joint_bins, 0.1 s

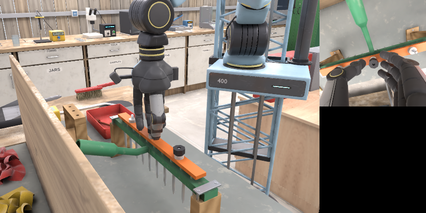R joints -18 28 -40 118 26 43 105, 599 -145 181, 0 0 -100, -81 -59 0, 41, tips 0 -32 176, 30 27 177, 0 33 178, -30 27 177. Torso joints 524. Camera 1210 144 495, -85 -38 -36, -40 92 -1

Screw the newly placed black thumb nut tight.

134 126 137 127 120 127 98 64 128 128 128 128 128 128 128 127 127 128 128 128 128
